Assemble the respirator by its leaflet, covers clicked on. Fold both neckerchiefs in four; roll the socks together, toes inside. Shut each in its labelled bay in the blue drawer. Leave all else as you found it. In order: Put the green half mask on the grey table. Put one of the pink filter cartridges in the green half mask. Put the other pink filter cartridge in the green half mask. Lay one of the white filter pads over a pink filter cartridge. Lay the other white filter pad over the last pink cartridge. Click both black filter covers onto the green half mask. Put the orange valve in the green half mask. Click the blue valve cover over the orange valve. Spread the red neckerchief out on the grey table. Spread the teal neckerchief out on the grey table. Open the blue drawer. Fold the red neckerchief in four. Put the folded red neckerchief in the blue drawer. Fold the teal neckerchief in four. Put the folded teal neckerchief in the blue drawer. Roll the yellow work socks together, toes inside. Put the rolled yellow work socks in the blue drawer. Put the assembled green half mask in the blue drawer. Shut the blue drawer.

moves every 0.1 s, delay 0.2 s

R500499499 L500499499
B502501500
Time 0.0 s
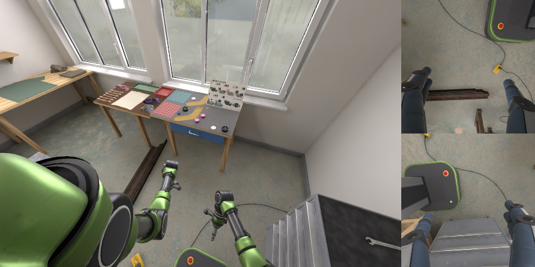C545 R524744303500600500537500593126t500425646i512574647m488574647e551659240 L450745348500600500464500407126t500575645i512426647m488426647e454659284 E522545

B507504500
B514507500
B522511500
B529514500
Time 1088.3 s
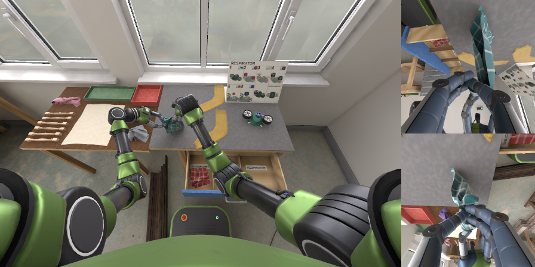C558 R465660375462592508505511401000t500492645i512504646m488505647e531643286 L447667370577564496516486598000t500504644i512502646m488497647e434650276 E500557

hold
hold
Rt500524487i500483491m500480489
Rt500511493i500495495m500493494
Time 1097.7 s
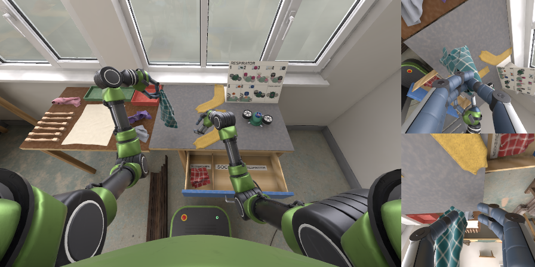C558 R497668367443582509493507400034t500474645i512525647m488525647e551655266 L445625388531590530557457570000t500503644i512502646m488497647e434640296 E500557

L502495510507506508500
L502495511507507508500
L502494511507507509500
L501494510507507509500
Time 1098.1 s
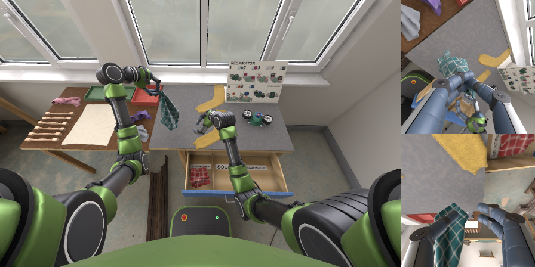C558 R497668367443582509493507400034t500474645i512525647m488525647e551655266 L446624392525591534565458564000t500503644i512502646m488497647e435638298 E500557

L501495510507506508500
L502495510507507508500
L502496511506507508500
L503497512506508508500
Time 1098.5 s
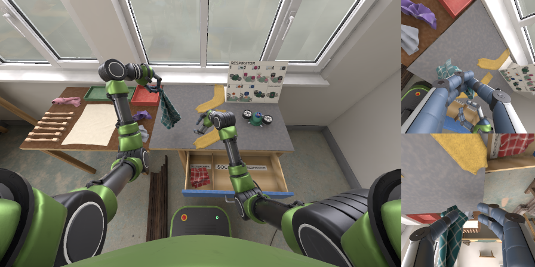C558 R496668367443582509493507400034t500474645i512525647m488525647e551655266 L445623396519590539574461555000t500503644i512502646m488497647e435636300 E500557

L503498512506508507500
L503498513507508507500
L502498513507508507500
L502498513507508507500
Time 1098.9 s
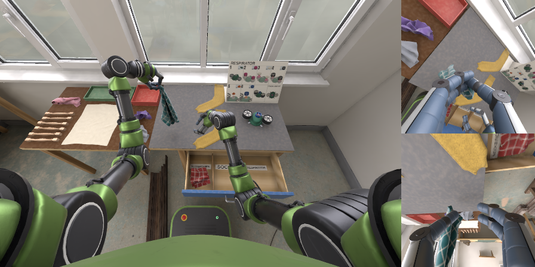C558 R497668367443582509493507400034t500474645i512525647m488525647e551655266 L446622401515589544582464545000t500503644i512502646m488497647e436634303 E500557

L503498513506508506500
L503498513506509506500
L503499513507509506500
L503499513507509507500
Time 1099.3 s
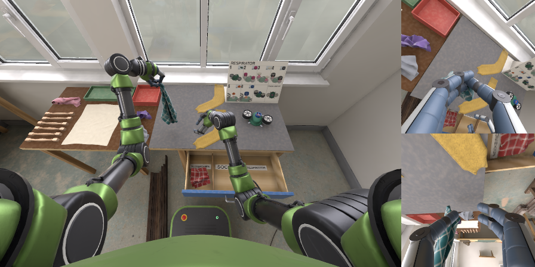C558 R497668367443582509493507400034t500474645i512525647m488525647e551655266 L447622406512586549588468534000t500503644i512502646m488497647e436632305 E500557

L503499513507508507500
L503498513506508507500
L503499513506508506500
L503498513506509506500
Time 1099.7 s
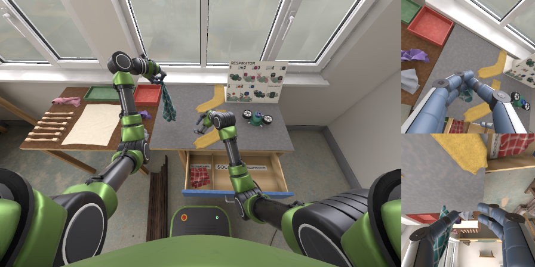C558 R497668366443582509493507400034t500474645i512525647m488525647e551655266 L447622411511583554594473523000t500503644i512502646m488497647e437630307 E500557

L503499513507509507500
L502499513507509507500
L502499513507508507500
L502498513506508506500
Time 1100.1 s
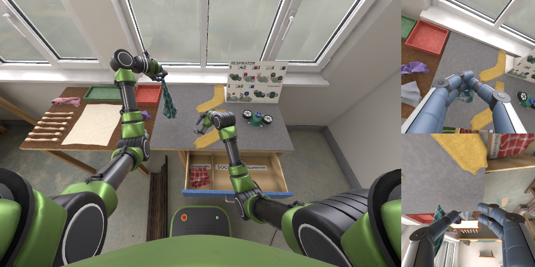C558 R496668367443582509493507400034t500474645i512525647m488525647e551655266 L448622416510580559597479511000t500503644i512502646m488497647e437628309 E500557

L503499513506508506500
L503499512506508506500
L503499511506507506500
L502498508505506505500
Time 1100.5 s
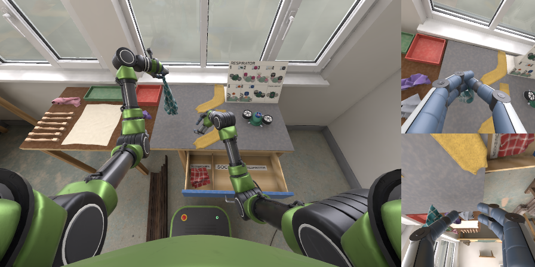C558 R496668367443582509493507400034t500474645i512525647m488525647e551655266 L449622421510576564599487499000t500503644i512502646m488497647e437626312 E500557

L501499506503504503500
L501499503502503502500
hold
hold
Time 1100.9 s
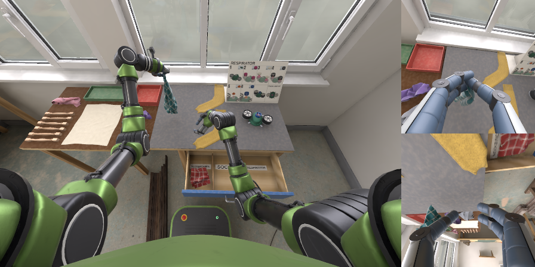C558 R496668366443582509493507400034t500474645i512525647m488525647e551655266 L449622424511574566599491494000t500503644i512502646m488497647e437624313 E500557

hold
hold
hold
hold
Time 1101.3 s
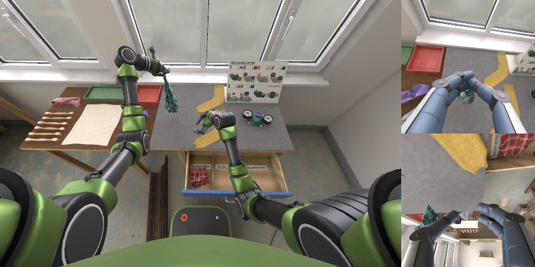C558 R497668366443582509493507400034t500474645i512525647m488525647e551655266 L449622424511574567599491493000t500503644i512502646m488497647e437624313 E500557

hold
hold
hold
hold
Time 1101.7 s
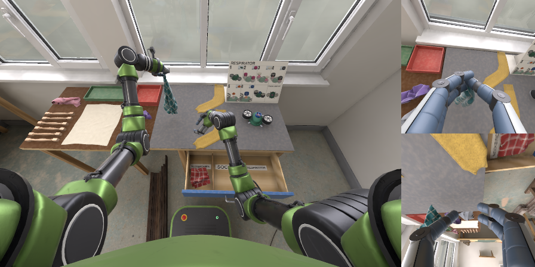C558 R497668366443582509493507400034t500474645i512525647m488525647e551655266 L449622424511574567599491493000t500503644i512502646m488497647e437624313 E500557

hold
hold
hold
hold
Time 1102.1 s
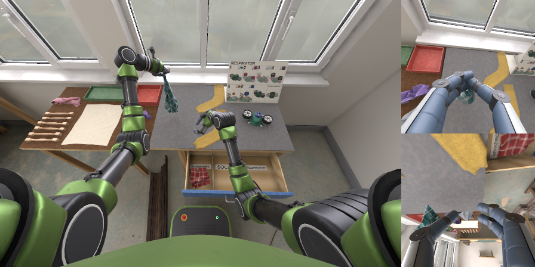C558 R497668366443582509493507400034t500474645i512525647m488525647e551655266 L449622424511574567599491493000t500503644i512502646m488497647e437624313 E500557

hold
hold
hold
hold
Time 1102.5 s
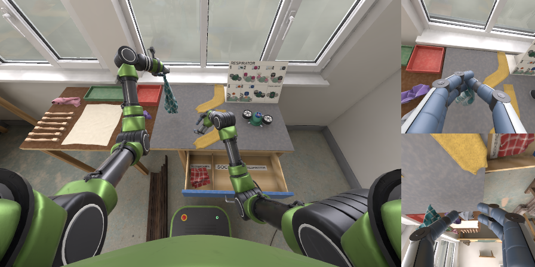C558 R497668366443582509493507400034t500474645i512525647m488525647e551655266 L449622424511574567599491493000t500503644i512502646m488497647e437624313 E500557

hold
hold
hold
hold
